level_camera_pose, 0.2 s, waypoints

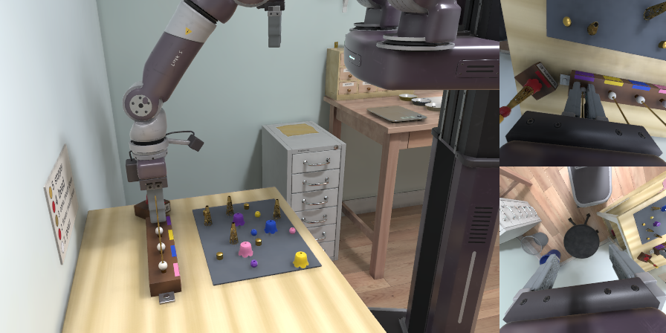R 63 100 1117, 0 100 0, -9 0 -100, 94. L -188 385 721, 1 100 0, 25 0 -97, 13. Base. Camera 431, -1 37 93, 100 2 0
R516525529500600500491500400094 L453596430501600500525500403013 B500500500

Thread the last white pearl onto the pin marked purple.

L453596430500600500525500403030
